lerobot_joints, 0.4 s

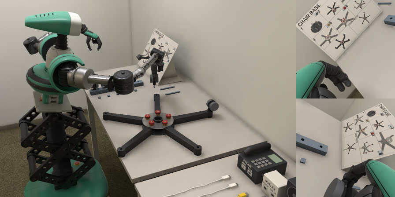R joints 100 45 -82 88 108 -60 -29, 585 -90 140, 0 7 -100, 37 93 6, 38, tips 15 21 124, 23 71 125, 6 77 126, -10 43 56, -22 42 51. L joints 120 122 -86 124 100 -74 -12, 354 462 184, 1 1 -100, -97 25 0, 38, tips 15 -20 124, 24 -74 126, 6 -73 126, -10 -40 66, -22 -39 60. Torso joints 169. Base. Camera -103 -1796 954, 31 83 -46, 93 -37 -3
{"right_j1.pos": 100.5, "right_j2.pos": 44.8, "right_j3.pos": -82.2, "right_j4.pos": 88.0, "right_j5.pos": 108.0, "right_j6.pos": -60.1, "right_j7.pos": -29.5, "right_grip.pos": 40, "right_thumb_x.pos": 14.8, "right_thumb_y.pos": 20.5, "right_thumb_z.pos": 124.0, "right_index_x.pos": 23.0, "right_index_y.pos": 70.6, "right_index_z.pos": 125.3, "right_middle_x.pos": 6.5, "right_middle_y.pos": 76.7, "right_middle_z.pos": 125.6, "right_ring_x.pos": -10.5, "right_ring_y.pos": 42.9, "right_ring_z.pos": 55.6, "right_little_x.pos": -22.0, "right_little_y.pos": 41.7, "right_little_z.pos": 51.0, "left_j1.pos": 120.4, "left_j2.pos": 122.3, "left_j3.pos": -86.2, "left_j4.pos": 124.3, "left_j5.pos": 100.1, "left_j6.pos": -74.2, "left_j7.pos": -12.2, "left_grip.pos": 40, "left_thumb_x.pos": 15.3, "left_thumb_y.pos": -20.1, "left_thumb_z.pos": 124.4, "left_index_x.pos": 23.9, "left_index_y.pos": -73.7, "left_index_z.pos": 125.8, "left_middle_x.pos": 5.8, "left_middle_y.pos": -73.1, "left_middle_z.pos": 125.7, "left_ring_x.pos": -10.0, "left_ring_y.pos": -39.9, "left_ring_z.pos": 65.7, "left_little_x.pos": -21.5, "left_little_y.pos": -38.8, "left_little_z.pos": 60.0, "t1.pos": 169.1, "forward.pos": 0.0, "left.pos": 0.0, "turn_left.pos": 0.0}

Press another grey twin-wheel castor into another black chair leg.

{"right_j1.pos": 98.7, "right_j2.pos": 46.5, "right_j3.pos": -81.8, "right_j4.pos": 86.2, "right_j5.pos": 107.9, "right_j6.pos": -59.7, "right_j7.pos": -31.3, "right_grip.pos": 24, "right_thumb_x.pos": 14.6, "right_thumb_y.pos": 38.6, "right_thumb_z.pos": 120.0, "right_index_x.pos": 23.4, "right_index_y.pos": 65.9, "right_index_z.pos": 124.5, "right_middle_x.pos": 5.8, "right_middle_y.pos": 62.7, "right_middle_z.pos": 122.1, "right_ring_x.pos": -10.7, "right_ring_y.pos": 43.2, "right_ring_z.pos": 55.2, "right_little_x.pos": -21.2, "right_little_y.pos": 40.8, "right_little_z.pos": 51.9, "left_j1.pos": 120.4, "left_j2.pos": 122.3, "left_j3.pos": -86.2, "left_j4.pos": 124.3, "left_j5.pos": 100.1, "left_j6.pos": -74.2, "left_j7.pos": -12.2, "left_grip.pos": 40, "left_thumb_x.pos": 15.9, "left_thumb_y.pos": -19.5, "left_thumb_z.pos": 124.4, "left_index_x.pos": 23.9, "left_index_y.pos": -73.3, "left_index_z.pos": 125.8, "left_middle_x.pos": 5.8, "left_middle_y.pos": -73.1, "left_middle_z.pos": 125.7, "left_ring_x.pos": -10.1, "left_ring_y.pos": -40.0, "left_ring_z.pos": 65.7, "left_little_x.pos": -21.2, "left_little_y.pos": -38.7, "left_little_z.pos": 60.0, "t1.pos": 169.0, "forward.pos": -0.2, "left.pos": 0.2, "turn_left.pos": 0.0}
